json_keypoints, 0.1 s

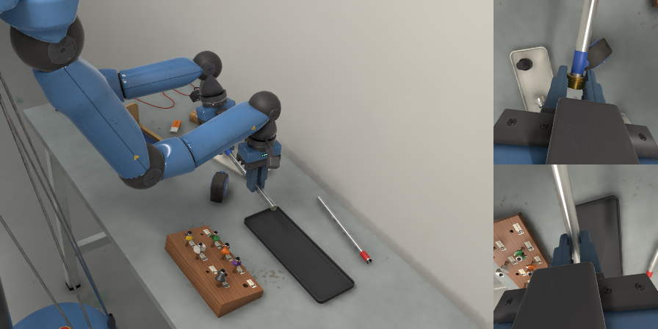R 545 -148 931, -2 0 -100, 100 0 -2, 15. L 546 19 930, 9 -32 -94, -100 0 -10, 24. Base. Camera -126 -1178 1945, 42 67 -61, 87 -49 6
{"right": {"points": [547.4, -148.9, 1051.2, 527.5, -148.4, 931.6, 562.6, -148.5, 930.9]}, "left": {"points": [534.3, 57.5, 1043.5, 523.7, 18.8, 928.3, 567.5, 19.0, 932.6]}, "base": [0.0, 0.0, 0.000]}

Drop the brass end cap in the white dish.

{"right": {"points": [547.4, -149.2, 1051.8, 534.8, -148.3, 932.0, 555.3, -148.4, 931.6]}, "left": {"points": [533.2, 58.5, 1043.2, 534.6, 19.7, 929.2, 554.8, 19.8, 931.2]}, "base": [0.1, 0.2, 0.000]}
